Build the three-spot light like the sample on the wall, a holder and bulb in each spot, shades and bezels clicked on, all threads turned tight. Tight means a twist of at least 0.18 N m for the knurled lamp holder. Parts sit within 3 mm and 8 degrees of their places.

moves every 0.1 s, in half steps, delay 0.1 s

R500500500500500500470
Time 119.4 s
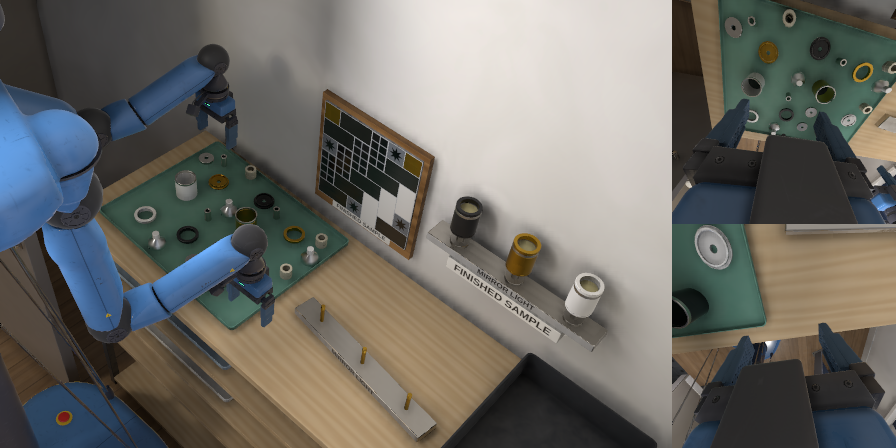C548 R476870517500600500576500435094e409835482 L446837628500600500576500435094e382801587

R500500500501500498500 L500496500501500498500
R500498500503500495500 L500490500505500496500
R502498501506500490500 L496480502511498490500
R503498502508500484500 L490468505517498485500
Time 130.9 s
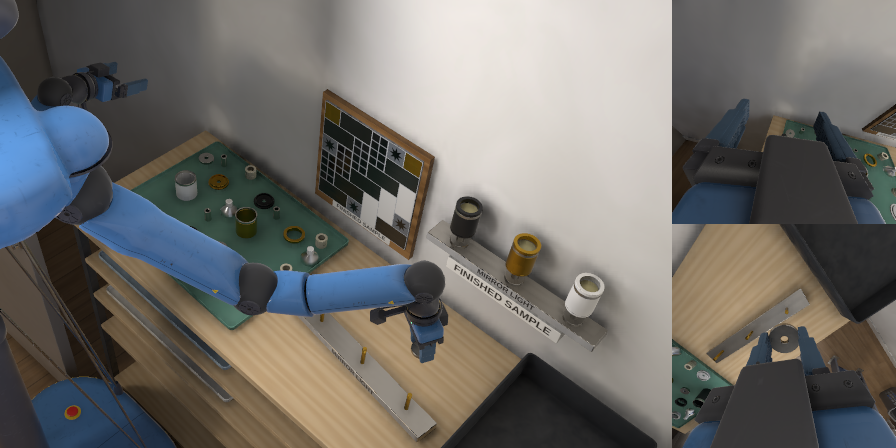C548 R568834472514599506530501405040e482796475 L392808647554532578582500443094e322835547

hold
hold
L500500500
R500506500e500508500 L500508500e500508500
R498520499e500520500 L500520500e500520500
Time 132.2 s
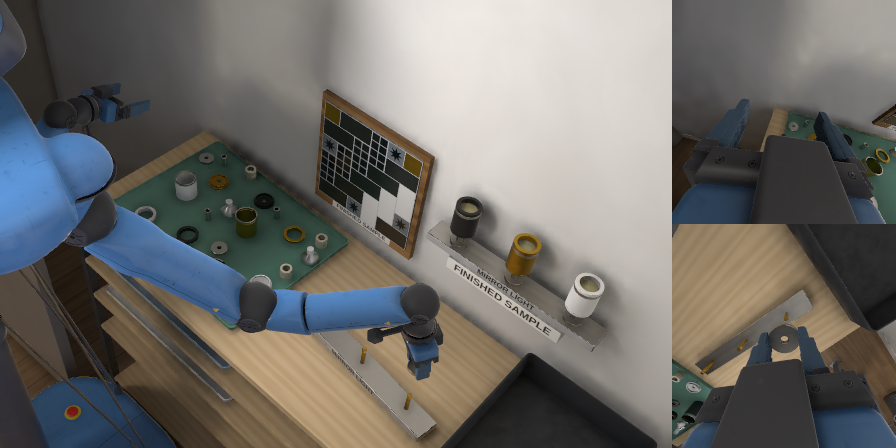C548 R568851472514599506529501404040e482811475 L392825647554532578582500443094e322850546

R500538500e500538500 L499538502e502540501
R500538500e500540500 L500538500e502540501
R499538502e500540500 L500538500e502542501
R500534500e500540500 L500534500e502540504
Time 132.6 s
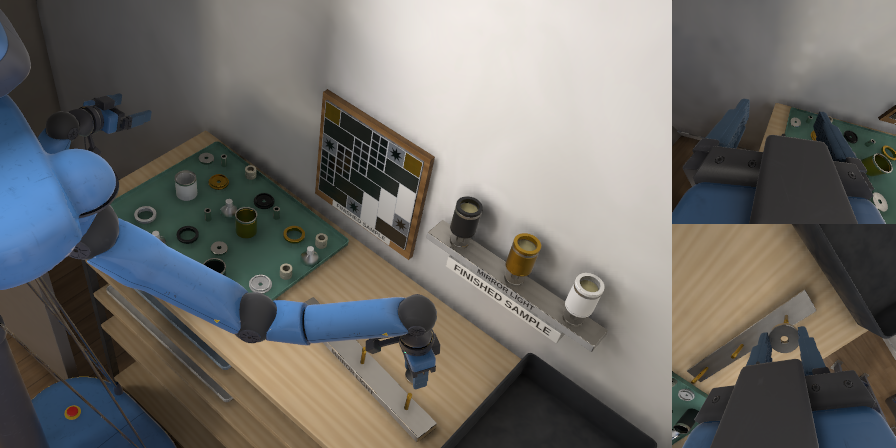C548 R568860472514599506529501404040e482820475 L391834647554532578582500443094e322859546

R498526499e503536499 L498526499e505540508
R498512499e503522499 L498514499e504526505
hold
hold
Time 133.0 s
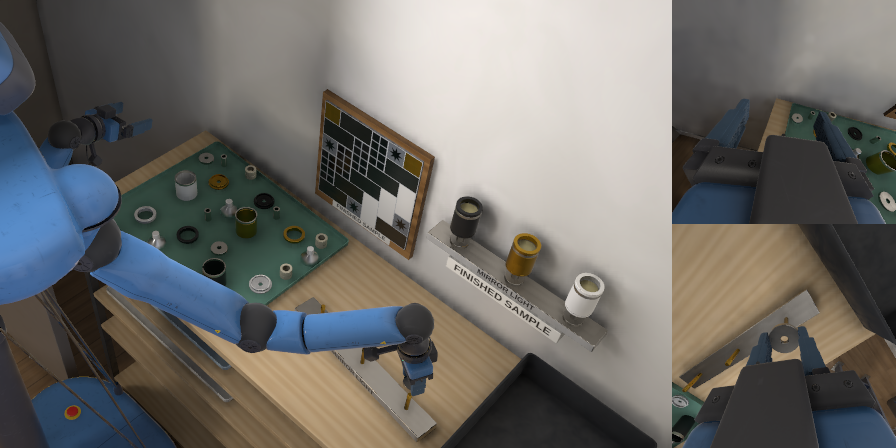C548 R568866472514599506529501404040e482828475 L391840647554532578582500443094e323867548

hold
hold
R500510500
R500518500
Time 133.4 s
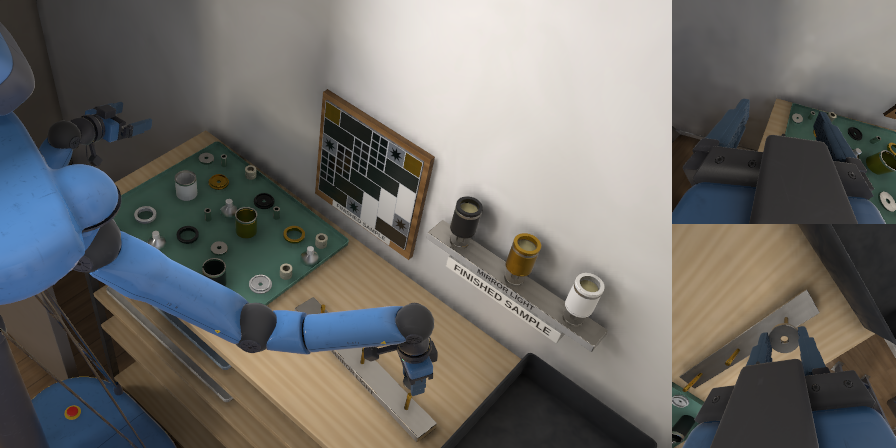C548 R568865472514599506529501404040e482827475 L391840647554532578582500443094e322867547

R498530499
R498536499
R499532497
R498522499
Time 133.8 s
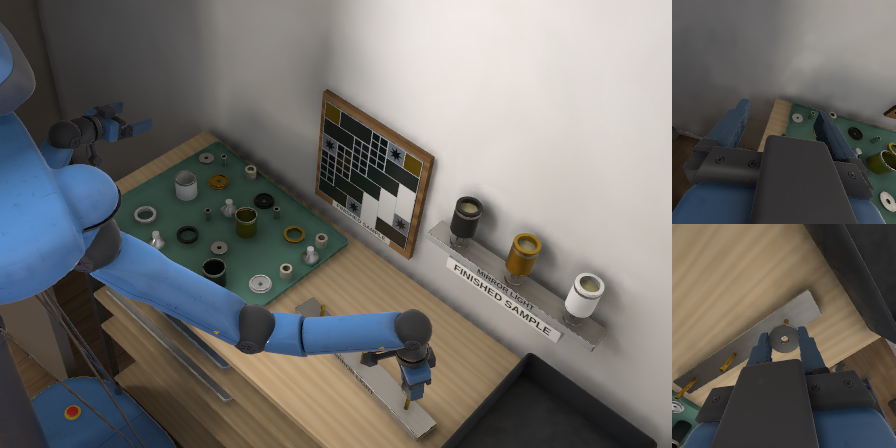C548 R568871472514599506529501404040e481829475 L391840647554532578582500443094e322867547

R498516499
R500514500 L500500500
R500514500
R500512500
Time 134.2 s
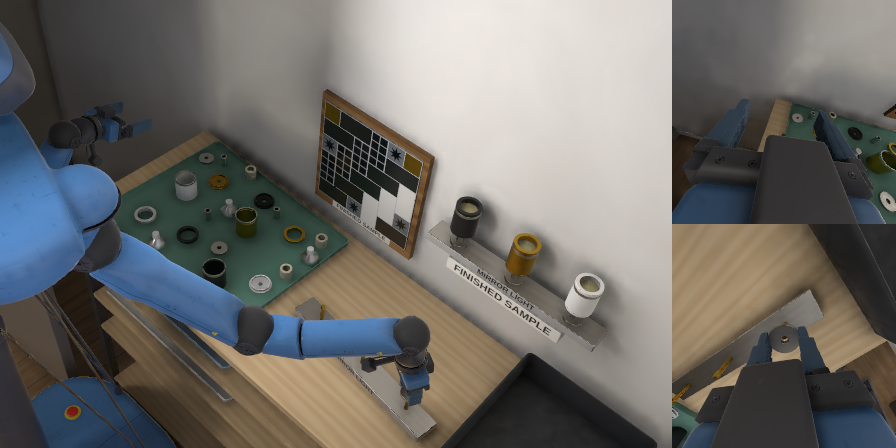C548 R567876472514599506529501404040e480830475 L391840647554532578582500443094e322867547

R500508500
hold
hold
hold
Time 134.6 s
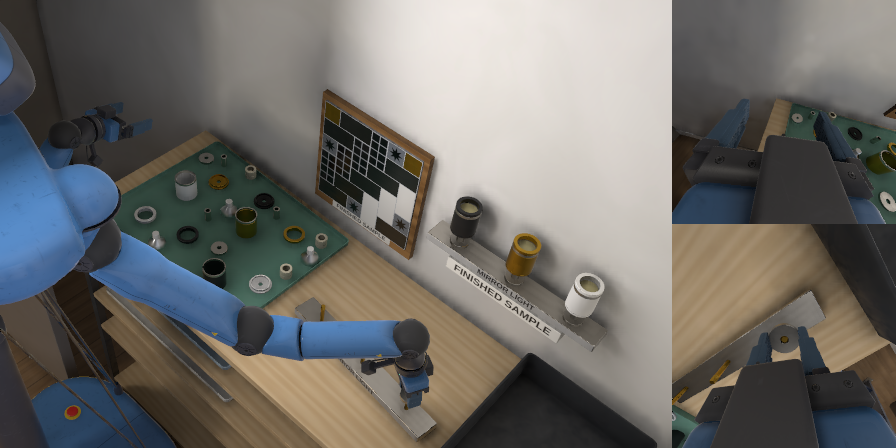C548 R568878472514599506529501404040e480830475 L391840647554532578582500443094e322867547

hold
R500514500
R500530500
R500546500
R500554500
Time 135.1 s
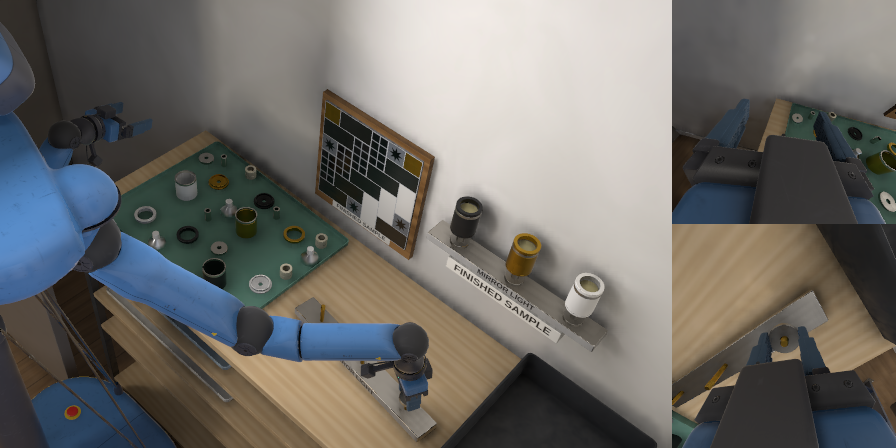C548 R568882472514599506530501404040e480830475 L391840647554532578582500443094e322867547

R498546499
R498530499500500500518
R498514499
R500504500
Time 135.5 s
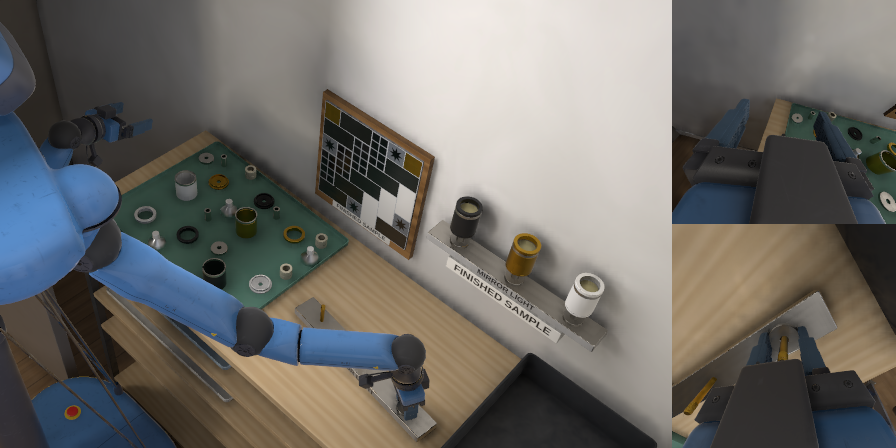C548 R568891471514599506530501404040e480831475 L391840647554532578582500443094e322867547

hold
R500502500
hold
hold
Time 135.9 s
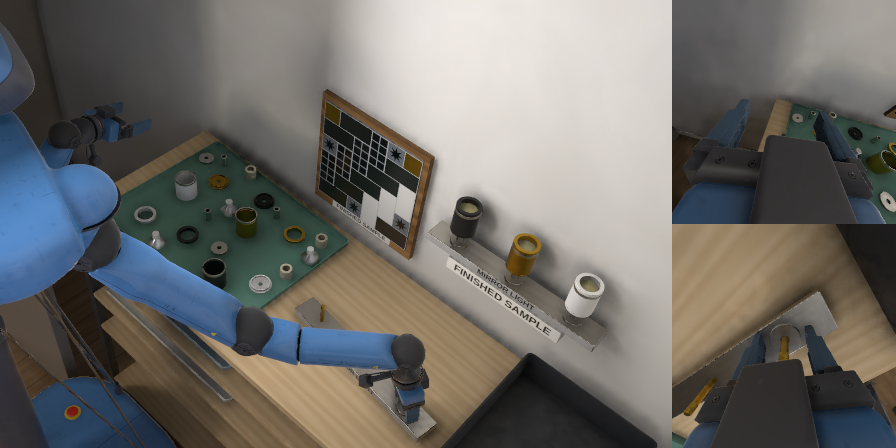C548 R567891472514599506530501404058e480831475 L391840647554532578582500443094e322867547

hold
R500490500
R500472500
R500446500
R499428502
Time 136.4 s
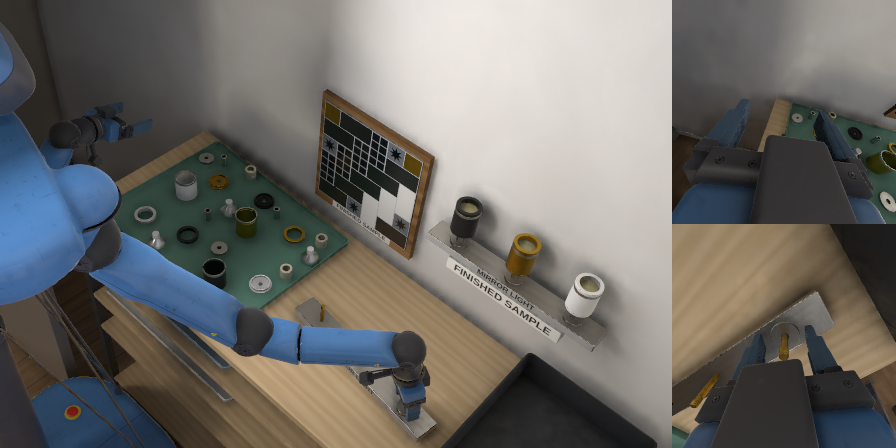C548 R567887472514599506530501404058e480831475 L392840647554532578582500443094e322867547

R492426512500498500500
R485436526
R473458547500496500500
R462478566501496498480
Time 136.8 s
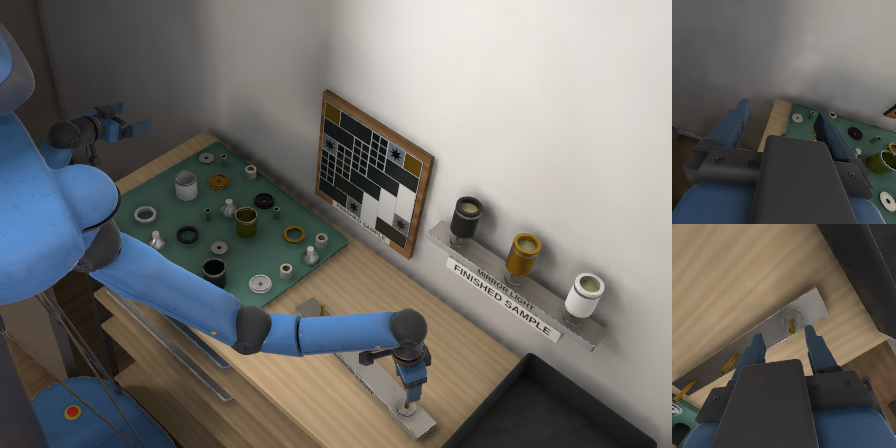C548 R565872476514599506531501405058e479831477 L391840647554532578582500443094e322867547

R454492582500496496500
R449500591500494496500
R448506592500494496500
R448506592502496494500
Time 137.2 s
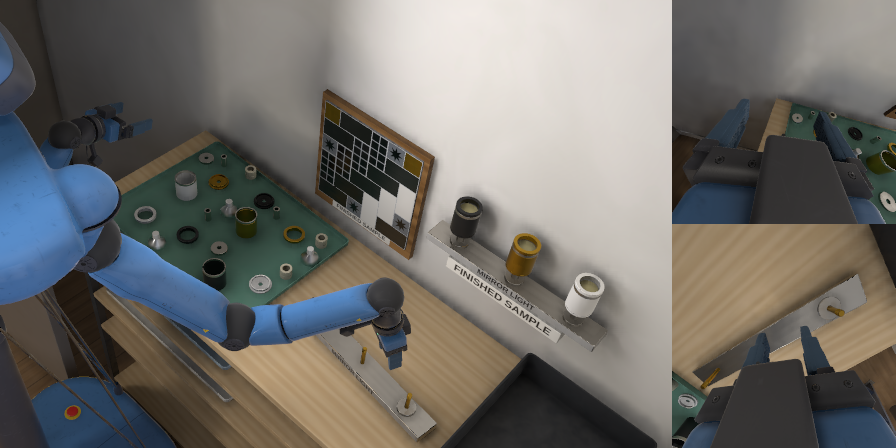C548 R555871494517598506534500406039e472840485 L391840647554532578582500443094e322867547

R448508592502496494500
R448508592502496494500
R448506592503494495500
R448506592504494498500
